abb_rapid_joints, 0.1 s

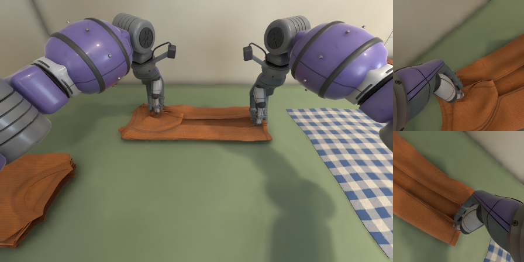R joints 122 28 -69 61 73 -98 31, 638 -178 832, -50 1 -87, 87 -1 -50, 2, tips 15 39 123, 20 57 125, 4 57 125, -12 55 122. L joints 124 18 -70 53 66 -87 32, 695 120 837, -31 0 -95, -95 0 31, 3, tips 15 -39 124, 22 -57 125, 4 -57 125, -12 -57 121. Torso joints 240. Base. Head 0 39. Camera 220 0 1132, 78 0 -63, 0 -100 0
T_ROB_R: MoveAbsJ [122.0,27.9,-68.6,61.5,72.7,-97.7,31.0], vmax, fine, tool0;
T_ROB_R: g_MoveTo 2.1;
T_ROB_R: Set_thumb [14.8,39.5,123.4];
T_ROB_R: Set_index [20.4,56.6,125.1];
T_ROB_R: Set_middle [3.9,56.6,125.1];
T_ROB_R: Set_ring [-12.4,55.5,121.8];
T_ROB_L: MoveAbsJ [123.8,18.3,-69.9,53.2,65.8,-86.9,31.6], vmax, fine, tool0;
T_ROB_L: g_MoveTo 3.3;
T_ROB_L: Set_thumb [15.2,-38.8,123.7];
T_ROB_L: Set_index [21.6,-56.9,125.4];
T_ROB_L: Set_middle [4.4,-57.4,124.9];
T_ROB_L: Set_ring [-12.1,-57.3,121.2];
Set_torso [239.8];
Set_base [0.0,0.0,0.0];
Set_head [-0.1,39.0];

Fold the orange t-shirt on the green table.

T_ROB_R: MoveAbsJ [122.1,27.9,-68.7,61.9,72.1,-97.4,31.2], vmax, fine, tool0;
T_ROB_R: g_MoveTo 16.5;
T_ROB_R: Set_thumb [15.6,30.6,124.7];
T_ROB_R: Set_index [21.5,61.8,125.0];
T_ROB_R: Set_middle [4.0,61.8,125.1];
T_ROB_R: Set_ring [-12.4,61.6,121.7];
T_ROB_L: MoveAbsJ [123.9,18.2,-69.9,53.1,65.4,-86.5,31.6], vmax, fine, tool0;
T_ROB_L: g_MoveTo 16.4;
T_ROB_L: Set_thumb [15.1,-30.4,124.9];
T_ROB_L: Set_index [21.0,-62.2,125.4];
T_ROB_L: Set_middle [4.3,-60.7,125.4];
T_ROB_L: Set_ring [-12.1,-62.2,121.2];
Set_base [-0.2,0.0,0.0];
